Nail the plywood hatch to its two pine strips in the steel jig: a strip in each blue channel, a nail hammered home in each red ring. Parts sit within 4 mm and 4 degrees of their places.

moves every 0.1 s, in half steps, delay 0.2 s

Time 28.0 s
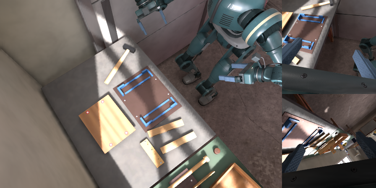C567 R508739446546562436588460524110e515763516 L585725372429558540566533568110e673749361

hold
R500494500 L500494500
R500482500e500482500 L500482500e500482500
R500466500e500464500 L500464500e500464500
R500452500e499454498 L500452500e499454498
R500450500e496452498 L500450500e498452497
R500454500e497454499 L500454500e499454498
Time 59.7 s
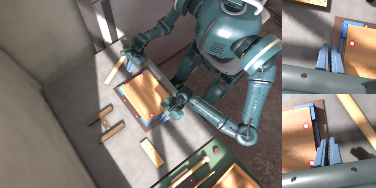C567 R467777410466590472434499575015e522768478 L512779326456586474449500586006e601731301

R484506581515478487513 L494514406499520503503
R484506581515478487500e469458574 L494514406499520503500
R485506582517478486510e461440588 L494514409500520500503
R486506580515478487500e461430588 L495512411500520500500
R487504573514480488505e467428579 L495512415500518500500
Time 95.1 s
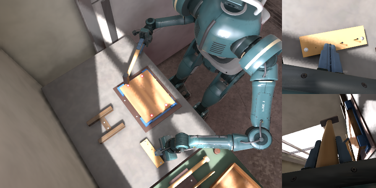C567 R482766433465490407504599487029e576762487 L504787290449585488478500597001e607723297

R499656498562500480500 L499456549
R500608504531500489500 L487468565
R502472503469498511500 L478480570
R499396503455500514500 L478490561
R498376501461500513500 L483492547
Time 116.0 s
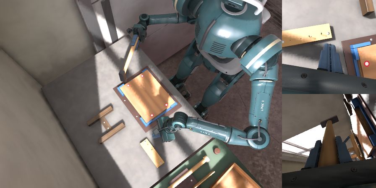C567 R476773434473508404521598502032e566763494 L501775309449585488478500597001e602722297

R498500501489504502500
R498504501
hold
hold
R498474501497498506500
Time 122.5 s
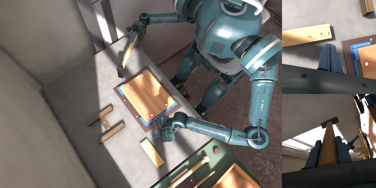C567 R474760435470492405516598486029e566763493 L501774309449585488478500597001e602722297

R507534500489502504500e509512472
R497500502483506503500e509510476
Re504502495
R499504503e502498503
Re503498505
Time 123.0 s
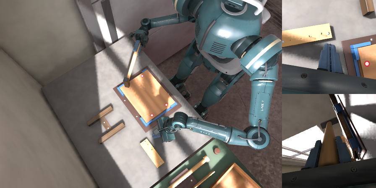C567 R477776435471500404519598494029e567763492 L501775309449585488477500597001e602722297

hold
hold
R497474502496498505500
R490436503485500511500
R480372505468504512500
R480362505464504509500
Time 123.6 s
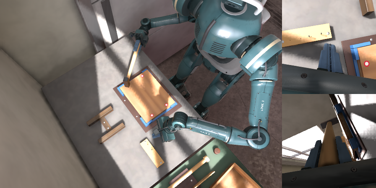C567 R476773435471499404517598494029e567763493 L501775309449585488478500597001e602722297

R503516498512496497500
R529672495560488488500
R523620500531494494500
R498466501467504507500
R478378506452508509500
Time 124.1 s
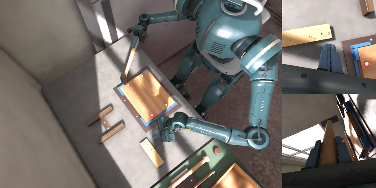C567 R477775435474510404517598505033e566762496 L501775309449585488478500597001e602722297

R473354506462506510500
R504514500517496497500
R531670494562488487500
R522620499530494492500
R497468502467504507500
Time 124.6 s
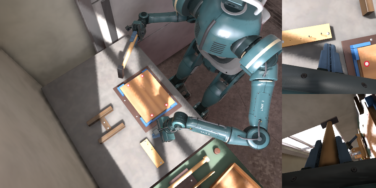C567 R475767435472501404516599496029e565762497 L501775309449585488478500597001e602722297

R476380507458510508500
R475354505459506510500
R504514500512496497500
R531674494562488487500
R527648498539494491500
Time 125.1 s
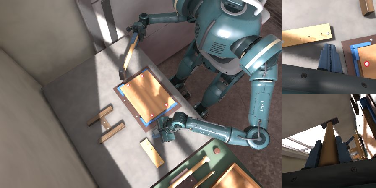C567 R473755436470486406512598481029e565763494 L501775309449585488478500597001e602722297

R507532500486502504500
R498500501483504503500
hold
hold
hold
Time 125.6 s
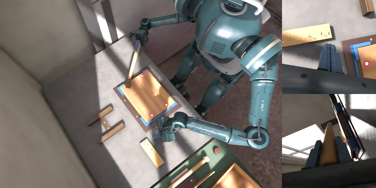C567 R477777435472500404516599495029e566764492 L501775309449585488478500597001e602722297

R493474504494502497500
R485436506482504497500
R476374507465506504500
R477362504463504508500
R502514496514496496500e493486532
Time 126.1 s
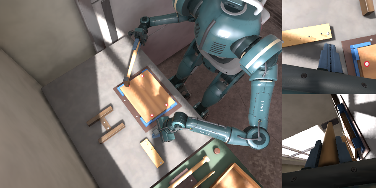C567 R475768436470495405517598489029e566764493 L501775309449585488478500597001e602722297

R528670493562488487500e496470558
R522620501531494494500e506490518
R499468503466504508500e512518461
R480380505450510510500e506518462
R475356505461506509500e491510484
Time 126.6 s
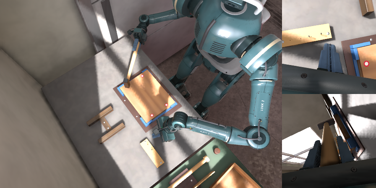C567 R476774436472504404519598498029e566762495 L501775310449585488478500597001e602722297

R504514500519496496500e493490525
R529672495564488486500e497476546
R522622499529494495500e504492511
R498470501466504508500e511518459
R478380506452508509500e504520463
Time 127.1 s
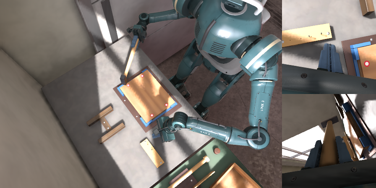C567 R475773435472510404521598504030e565760500 L501775309449585488478500597001e602722297

R475354505461506509500e492510486
R504512500517496497500e496488525
R532674495564488486500e497474546
R525650499539492491500e504492514
R507532500484502505500e511516468
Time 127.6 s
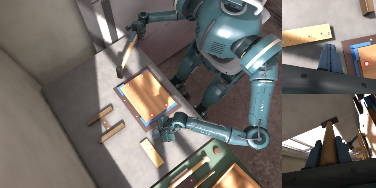C567 R475767435471502404519598496029e564760500 L501775309449585488478500597001e602722297

R500496500481504504500e512514472
hold
hold
R501502502502500499500
R500502500
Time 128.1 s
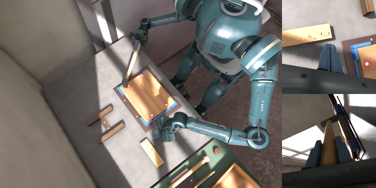C567 R476777435471501404518598495029e566763495 L501775309449585488478500597001e602722297

R500492500
R501482502500498500500
R498472508490494499500
R495454512474490499500
R489406509461494504500
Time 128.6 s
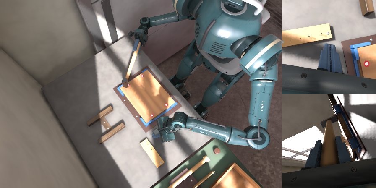C567 R476775436472503404520598497029e565762497 L501775309449585488478500597001e602722297

R487388505465502507500
R503512498514498496500
R517646497560492488500
R512604500531496494500
R498472501467504507500
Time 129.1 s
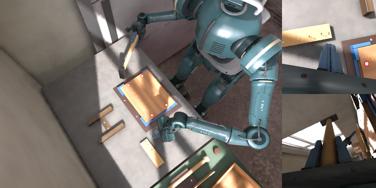C567 R476769437477500403522597494029e562760501 L501775309449585488477500597001e602722297

R488396503452506509500
R486376504463504508500
R504512500519498496500
R519650496564492486500
R514626501539496491500
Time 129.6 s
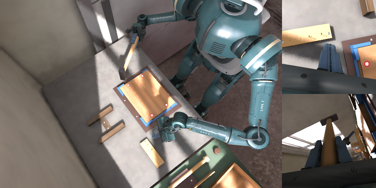C567 R474759437475484404518596479029e563762497 L501775309449585488478500597001e602722297

R504526502489502504500
R498498501486502504500
R500502500497500499500
R500502500502500499500
hold
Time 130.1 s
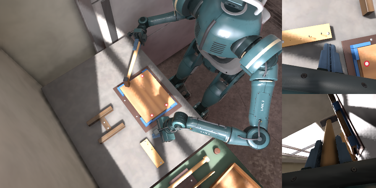C567 R476777437477500403522597495029e563763497 L501775309449585488477500597001e602722297

hold
R500478500494500506500
R498450501484498512500
R492398502469500514500
R491388501467502510500
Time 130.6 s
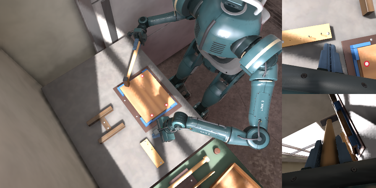C567 R476773437477497403518598492029e563763497 L501775309449585488478500597001e602722297

R502512496515498498500e497484527
R514642496560494488500e488470555
R511620503537496492500e495488524
R504526502488502503500e505514476
R499498503485502502500e507510480
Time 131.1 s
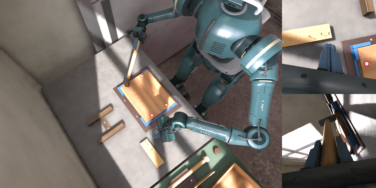C567 R477777437479507403519598503034e562760501 L501774310449585488478500597001e602722297

hold
hold
hold
R504488491500498500500
R505478481500494500500
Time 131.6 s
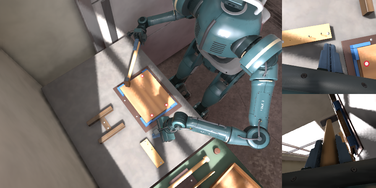C567 R477777437478500402518598496029e562762498 L501775309449585488478500597001e602722297

R510480466494490501500
R513494458489488502500
R507510468489490502500
R501518486498496501510
R498508497500500500506
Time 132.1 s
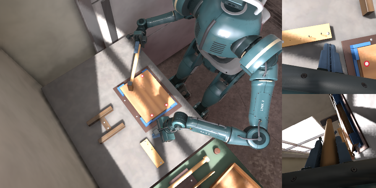C567 R479776429486500401518598498029e559763497 L501775309449585488477500597001e602722297

R500500500
hold
hold
R500500500500506500500
R500500500503512501500
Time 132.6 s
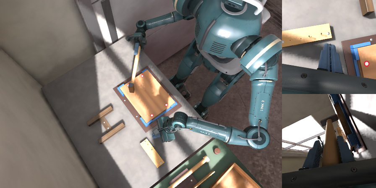C567 R478776429486500401518598498035e559763497 L501775309449585488478500597001e602722297

hold
R499500498
R497500490
R496500481500500500465
R498502485
